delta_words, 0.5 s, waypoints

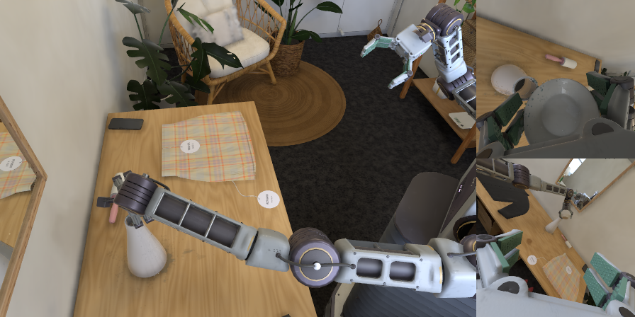R 400 545 880, -81 43 -40, -57 -40 72, 112. L -287 786 589, -31 79 52, -44 -61 66, 107. Camera 1070, 0 72 69, 100 -1 0

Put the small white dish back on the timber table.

R right 0 tipaway 0 L right 39 up 9 away 29 tipnear 9 cw 8 tipleft 10 close 9
